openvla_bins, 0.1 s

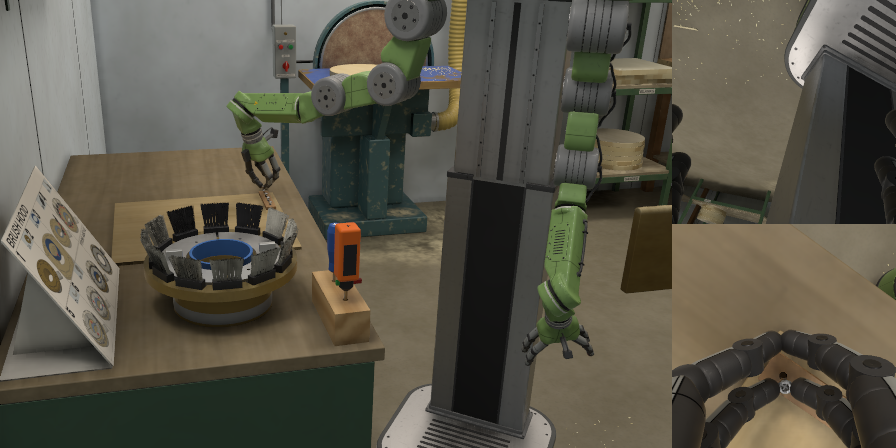R -206 -127 2152, 20 78 60, 77 26 -58, 0, tips 18 -7 146, 18 5 146, -18 12 146, -18 -11 146. L 541 308 1765, 22 61 76, -97 18 13, 126, tips 18 74 147, 18 -74 147, -18 -74 147, -18 74 147. Base. Camera 1577, 2 -93 -37

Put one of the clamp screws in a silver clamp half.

127 123 115 128 134 131 0 128 128 128 128 128 128 128 128 128 128 128 128 128 128 128 128 128 128 255 128 128 128 128 128 128 128 128 128 128 128 128 128 128 128
